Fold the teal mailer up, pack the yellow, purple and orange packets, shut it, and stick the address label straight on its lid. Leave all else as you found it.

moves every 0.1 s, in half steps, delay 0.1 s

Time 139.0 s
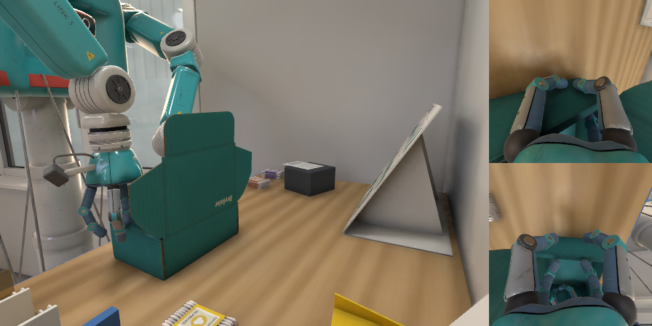C512 R451552361505600499474502596052t500468623i532500623m500533623r467500623e420442327 L487567403553582481583453531013t500515621i515500621m500489620r488500621e459469462

Lt500493497i488500494m500509495r511500494
L499524504t500494497i489500495m500508496r510500495
Rm500502501 Li490500495r509500495
L499526504t500494497m500507496
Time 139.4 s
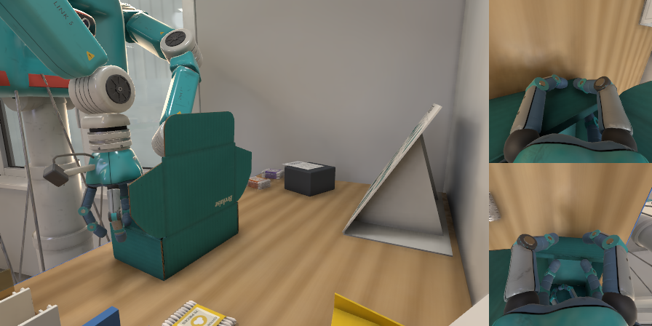C512 R451552361505600499474502596052t500468623i532500623m500533623r467500623e420442327 L487568403553582481583453530013t500515621i515500621m500489620r488500621e459470461

Lm500507497r508500496
Li491500495m500506497
hold
Lt500495498i491500496
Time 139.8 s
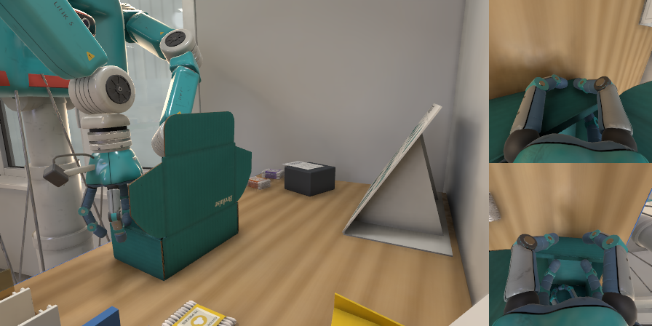C512 R451552361505600499474503596052t500468623i532500623m500533623r467500623e420442327 L487568403553582481583453530013t500515621i515500621m500489620r488500621e459470461

Lr507500496
hold
hold
Lt500496498i493500497m500504498r505500497
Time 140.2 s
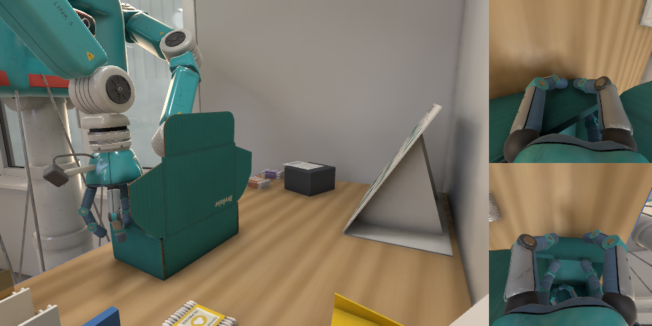C512 R451552361505600499474503596052t500468623i532500623m500533623r467500623e420442327 L487568403553582481583453530013t500516621i515500621m500489620r488500621e459470461

Lt500499499i498500499m500501499r502500499
Lt500501500i501500500m500499500r499500500
Lt500502500i502500500m500498500r498500500
Lt500502500i503500500m500497500r497500500
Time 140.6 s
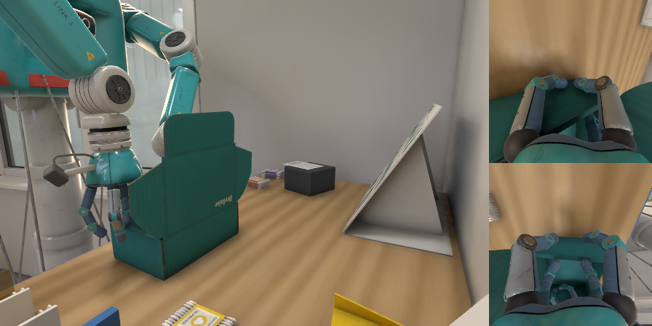C512 R451552361505600499474503596052t500468623i532500623m500533623r467500623e420442327 L487568403553583481583453530016t500517622i517500621m500488620r488500621e459470461

L501522504m500498500r498500500
Lt500501500
hold
hold
Li499500500
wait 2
Rm500501502 L501502504495500496500t500510501i509500501m500489502r488500502
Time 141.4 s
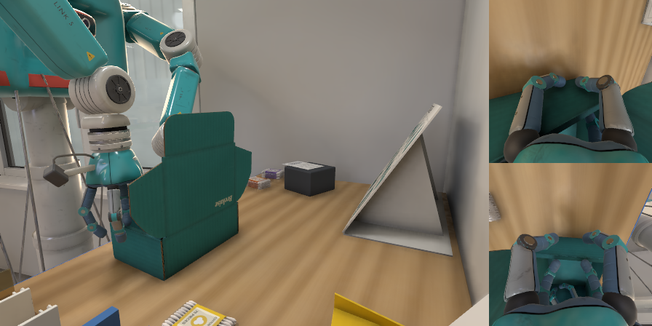C512 R451552361505600499474503596052t500468623i532500623m500533623r467500623e420442327 L486568403553583481583454530020t500519622i519500622m500486620r485500621e459470461

L498486506496500501500t500508501i508500501m500491502r491500502
L499478504496502505500t500512501i514500501m500485502r485500502
L497476503499502510500i508500501m500489502
L497484501501500509500t500504500m500491501r492500500
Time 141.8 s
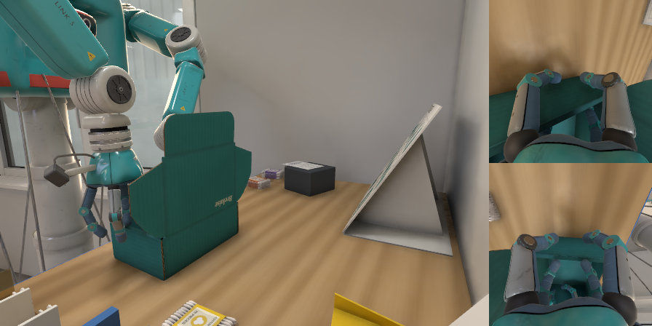C512 R451552361505600499474502596052t500468623i532500623m500533623r467500623e420442327 L486565404549585480586458530043t500530623i529500623m500474622r473500623e462467463

Lt500501500r496500500
Li501500500
hold
hold
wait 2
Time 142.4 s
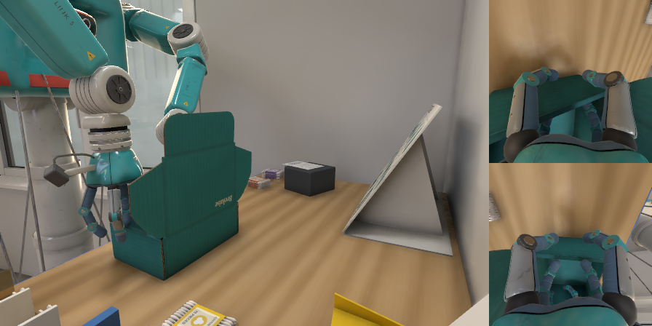C512 R451552361505600499474502596052t500468623i532500623m500533623r467500623e420442327 L485564404546587481587460530052t500533623i533500623m500468623r468500623e463465464

L502500501
hold
hold
L500500500
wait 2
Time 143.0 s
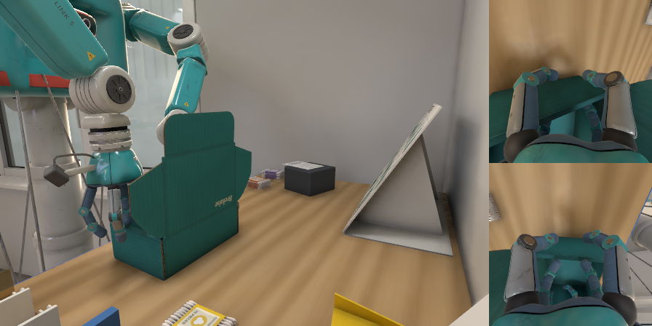C512 R451552361505600499474502596052t500468623i532500623m500533623r467500623e420442327 L486564404546587481587460530052t500533623i533500623m500468623r468500623e463465464

R497510495
R497512495
R497516495
R497518495
R498518493
R498520493
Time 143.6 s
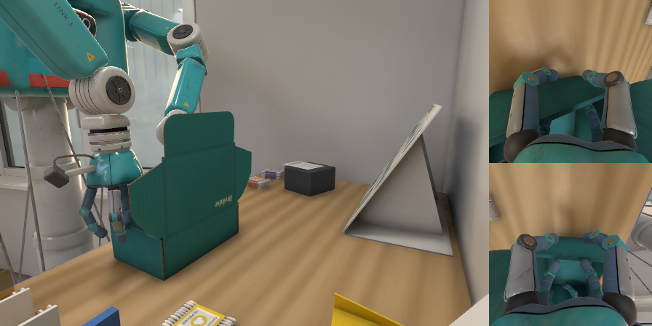C512 R451553362505600500473502596051t500468623i532500623m500532622r467500623e419443327 L486564404546587481587460530052t500533623i533500623m500468623r468500623e463465464

Rm500503503
hold
hold
Rm500504504
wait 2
R497520491
R497522491m500505504
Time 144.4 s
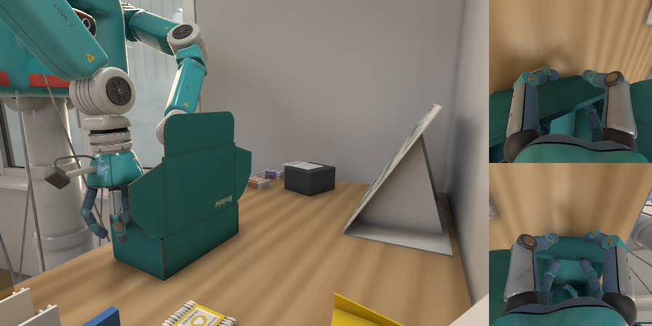C512 R451553362505600500473501596051t500468623i532500623m500532622r467500623e419443327 L486564404546587481587460530052t500533623i533500623m500468623r468500623e463465464

R497524489m500505505
hold
Rm500506505
hold
Rm500506505
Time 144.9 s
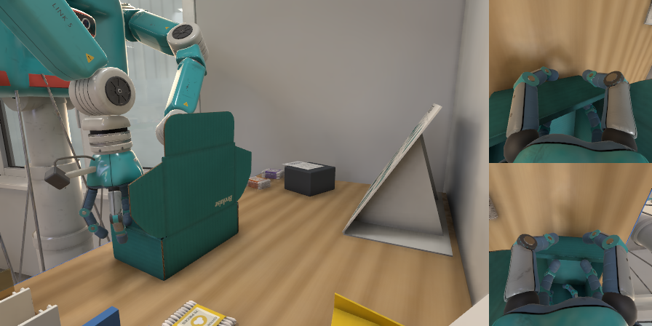C512 R452553362505600501473501596051t500468623i532500623m500532622r467500623e419443327 L486564404546587481587460530052t500533623i533500623m500468623r468500623e463465464

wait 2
R497518491
R497510491m500507506
R496498492
R496488494m500506504
R496484499m500505502
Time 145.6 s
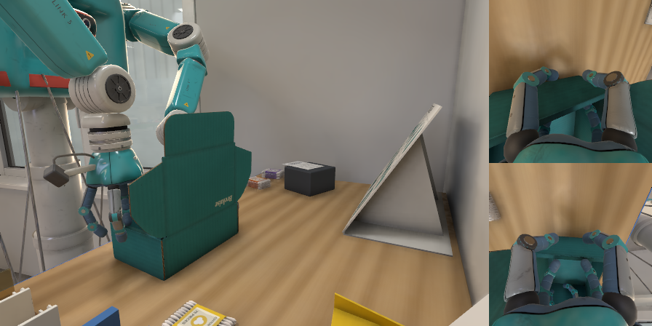C512 R452552361505600500474502596053t500468623i532500623m500534626r467500623e419442327 L486565404546587481587460530052t500533623i533500623m500468623r468500623e463465464

R499482502m500502499
R499486502m500497497
Rm500495496
hold
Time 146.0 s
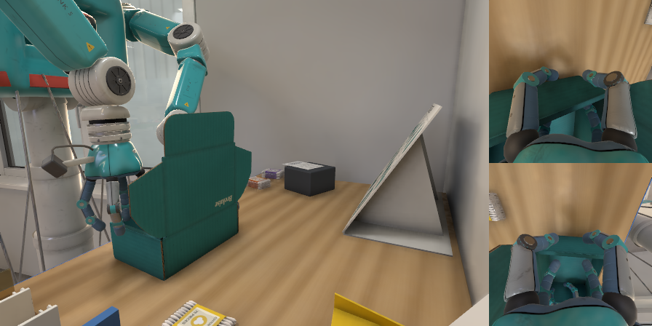C512 R451549361505600498474503596056t500468623i532500623m500537626r467500623e419440327 L486564404546587481587460530052t500533623i533500623m500468623r468500623e463465464

hold
hold
R503498511500502500500
R509500524498506499500i499500500m500498500r501500500
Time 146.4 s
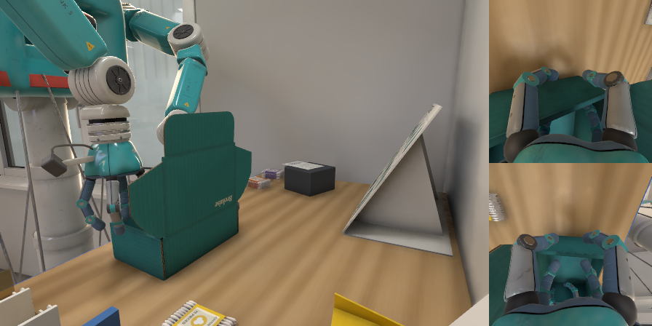C512 R451549361505600497474504597052t500468623i532500623m500533623r467500623e419440327 L486564404546587481587460530052t500533623i533500623m500468623r468500623e463465464

R515508524496508494500t500504499i494500499m500493498r507500498
R518516516492506487500t500503500i497500500m500497500r504500500
R518530504486504478500t500502500i497500499m500496499r504500499
R518540497482502473500t500505499i492500498m500492498r508500498
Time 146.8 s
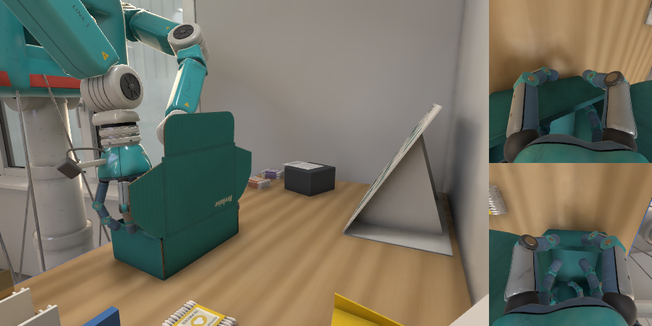C512 R455552365511599493479510597045t500470622i529500623m500529623r471500623e422442331 L486564404546587481587460530052t500533623i533500623m500468623r468500623e463465464

R515538494478500472500t500502500i499500500m500499500r501500500e509544524
R513532494473500472500t500502500i497500500m500497500r503500500e511546531
R515532492471500473500t500501501i500500502m500500502r500500502
R518534489472500476500t500503501i498500501m500497501r503500501
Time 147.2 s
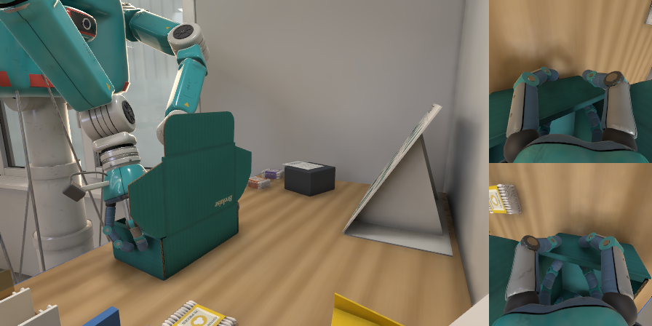C512 R459560363530592476484530594039t500473622i526500622m500525622r474500622e424451336 L486565404546587481587460530052t500533623i533500623m500468623r468500623e463465464

R516532491479502480500t500504501i497500501m500497501r503500501
R510528495486502485500t500501500i499500500m500499500r501500500
R503524499491500491500t500504499i493500498m500493498r507500498
R498518499493500496500t500502500i498500500m500499500r502500500
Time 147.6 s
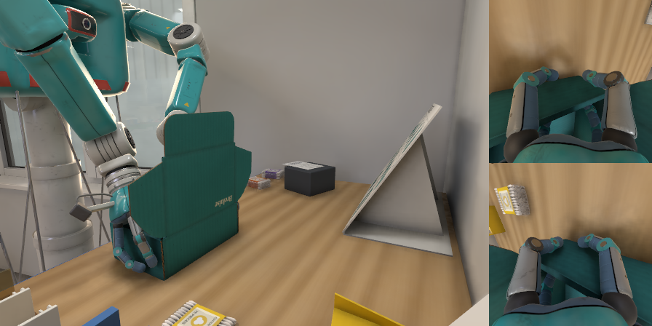C512 R463567361542583463489544589034t500476623i524500623m500523623r477500623e424462342 L486565404546587481587460530052t500533623i533500623m500468623r468500623e463465464

R496520501495500496500t500504499i496500499m500495499r505500499
R496524501495500496500t500500501i501500501m500502501r499500501e489534507
R496524501e486538504
R494524498494500494500e486538504
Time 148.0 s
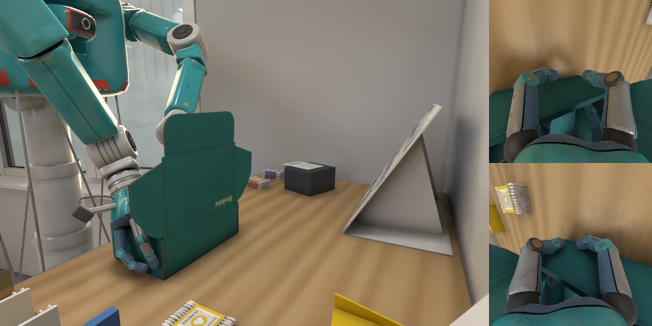C512 R463568361541583462489546588029t500478623i521500623m500520623r480500623e424464343 L486564404546587481587460530052t500533623i533500623m500468623r468500623e463465464

Rt500501499m500501500e489536509
Rt500501499r499500500
hold
hold
hold
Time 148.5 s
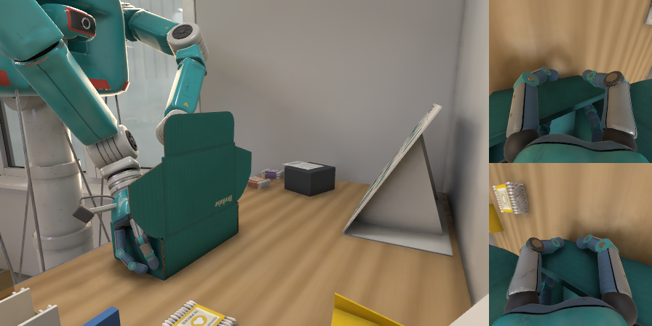C512 R463568361541583463488545588031t500477623i522500623m500521623r479500623e423465342 L486564404546587481587460530052t500533623i533500623m500468623r468500623e463465464

R494520498m500501500r499500500 L499486502503502509500
R494514498494502492500t500500499i502500500m500503500r498500500 L495470503507504523500t500499500i498500500m500501500r501500500
R492500499498502493500 L491440509516506539500t500499500i499500500m500501500r500500501e535452527
R489480503501500496500t500497500i504500500m500505501r496500500 L485418518521504551500t500504500i503500500m500497500r496500500e540450537
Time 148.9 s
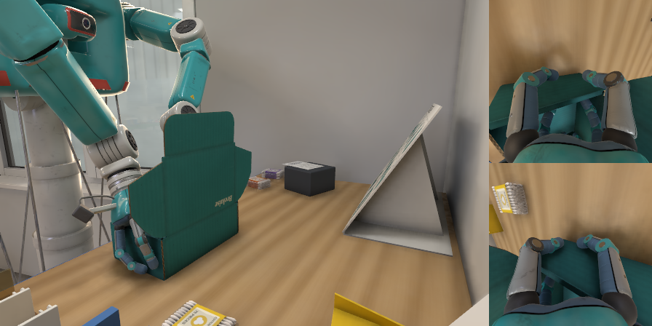C512 R463568361540584463488544589032t500477623i522500623m500522623r477500623e423465342 L485560405536592484591469527051t500532623i532500623m500468623r468500623e465462465

R482450509518500515500t500492500i508500500m500508500r492500500 L491418539518486548500t500504500i504500500m500496500e539454542
R474424515537500534500t500495501i504500500m500504500r496500500 L504432563514464534500t500504500i504500500e535460547
R466408512545502542500t500493500i507500500m500507500r493500500 L523452590511446523500t500505500i506500500m500494500r494500500e536466563
R458404505542510544500t500496500i504500500m500504500r496500500e475406441 L536470607508436513500t500504500m500496500r496500500e535470579
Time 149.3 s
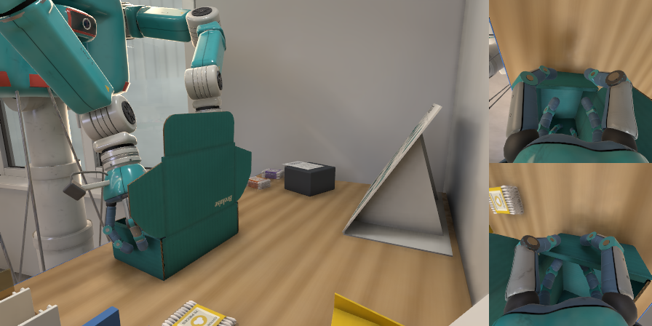C512 R458557363525595480483525595044t500471623i528500623m500528623r472500623e422454334 L484545415508600497592494540058t500536623i535500623m500464623r464500623e473451474

R449418489531534527500t500493500i508500500m500508500r492500500 L542486615506434506500t500508500i509500500m500491500r491500500e530476582
R439440467518558510500t500497500i504500500m500504500r496500500 L543494618508434503500t500504500i504500500m500496500r496500500e523484577
R443458445510572501500t500493500i508500500m500507500r492500500 L543500618508434501500t500510500i510500500m500490500r490500500e516486577
R457468433509572499500t500496500i504500500m500503500r496500500 L543504618509436499500t500503500i504500500m500496500r496500500e511490575
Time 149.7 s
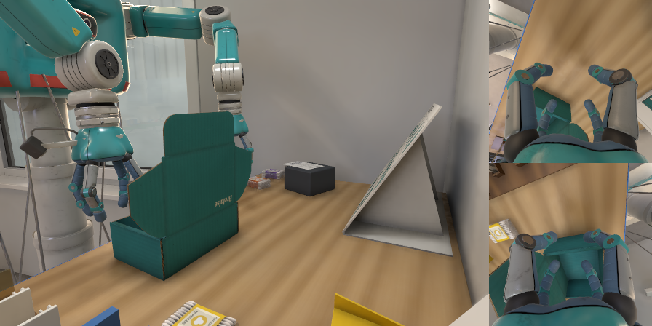C512 R446543359507600495510505599057t500465623i535500623m500535623r465500623e415439321 L493543439502600505562495578072t500543623i543500623m500458623r458500623e479445491

R477472429509572497500t500494500i506500500m500506500r494500500 L544510614509436499500t500510500i511500500m500489500r489500500e506494565
R496474431510572495500t500497500m500504500 L540510606508440496500t500503500i504500500m500496500r496500500
R510480434508572494500t500496500i505500500m500505500r496500500 L533510596506456496500t500509500i509500500m500491500r491500500
R522486434506570494500t500497500i504500500m500504500r496500500 L528512587503472497500t500503500i504500500m500496500r496500500
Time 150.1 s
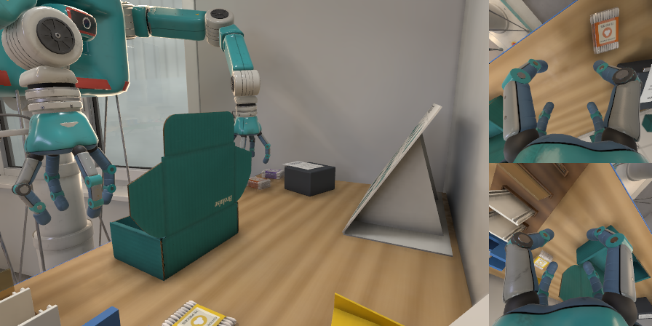C512 R443537344508600498560497580068t500459623i541500623m500540623r459500623e401435310 L502545463500599512522489597089t500551623i551500624m500449623r449500623e481444506

R554492432507564492500t500495500i505500500m500505500r495500500 L524514580499482496500t500506500i506500500m500494500r494500500
R588496432508556490500 L522518573499488496500t500502500i503500500m500497500r497500500
R614502443505550491500t500493500i507500500m500507500r493500500 L520520566499490496500t500504500i504500500m500496500r496500500e495506534
R626508458505544491500t500496500i504500500m500504500r496500500 L516520558499490496500
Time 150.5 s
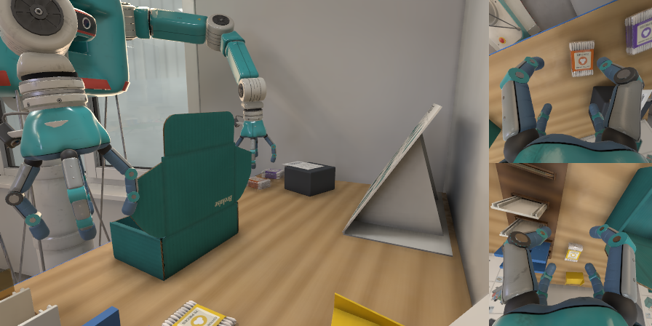C512 R457536329513599499589489545078t500454623i545500623m500545623r455500623e397437307 L507549480502599512509488599100t500557623i557500624m500443623r443500623e480445518

R620524470503534492500t500491500i510500500m500510500r490500500e568554554 L509516541501492498500m500497500
R604540480500526494500t500497500i504500500m500504500r496500500 L506512527501494498500t500501500
R575552496497512495500t500492500i509500500m500509500r491500500 Lt500501500r499500500
R544554506495500496500t500497500i503500500m500504500r496500500 L499498504
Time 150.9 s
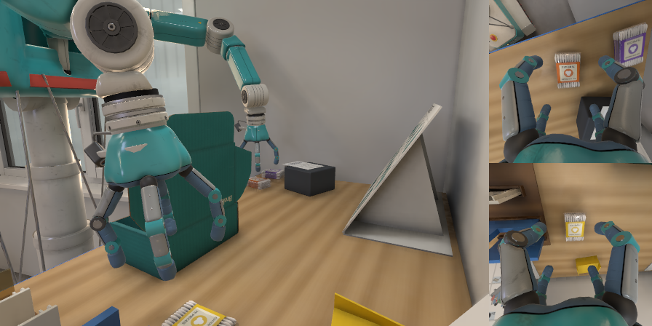C512 R481543323517599497596484522092t500447623i553500624m500553623r447500624e411448318 L510553488503599512503488599105t500559623i559500624m500440624r441500623e479447522

R521544511t500494500i506500500m500506500r494500500 L497496501
R509530509497498497500
R502516507
R499504504498498499500
